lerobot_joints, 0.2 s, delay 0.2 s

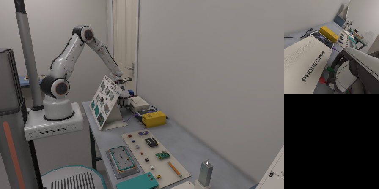R joints -29 31 110 -57 76 121, 526 116 33, 1 0 -100, 0 -100 0, 1, tips 24 51 154, 26 82 156, 9 64 89, -14 60 80, -31 60 72. Torso joints 490. Base. Camera 96 -1029 590, 42 84 -33, 90 -44 4
{"j1.pos": -29.4, "j2.pos": 30.5, "j3.pos": 109.6, "j4.pos": -57.1, "j5.pos": 76.2, "j6.pos": 121.0, "grip.pos": 1, "thumb_x.pos": 24.4, "thumb_y.pos": 50.8, "thumb_z.pos": 153.8, "index_x.pos": 26.0, "index_y.pos": 82.3, "index_z.pos": 155.8, "middle_x.pos": 9.4, "middle_y.pos": 63.7, "middle_z.pos": 89.3, "ring_x.pos": -13.9, "ring_y.pos": 60.0, "ring_z.pos": 79.6, "little_x.pos": -31.0, "little_y.pos": 59.5, "little_z.pos": 72.2, "t1.pos": 489.6, "forward.pos": 0.0, "left.pos": 0.0, "turn_left.pos": 0.0}

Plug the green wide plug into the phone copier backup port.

{"j1.pos": -28.8, "j2.pos": 30.2, "j3.pos": 109.7, "j4.pos": -56.5, "j5.pos": 75.3, "j6.pos": 121.7, "grip.pos": 0, "thumb_x.pos": 25.7, "thumb_y.pos": 60.0, "thumb_z.pos": 149.7, "index_x.pos": 27.2, "index_y.pos": 72.9, "index_z.pos": 151.2, "middle_x.pos": 9.5, "middle_y.pos": 63.2, "middle_z.pos": 89.5, "ring_x.pos": -14.3, "ring_y.pos": 59.6, "ring_z.pos": 79.7, "little_x.pos": -30.3, "little_y.pos": 59.1, "little_z.pos": 72.5, "t1.pos": 489.6, "forward.pos": 0.0, "left.pos": 0.0, "turn_left.pos": 0.0}
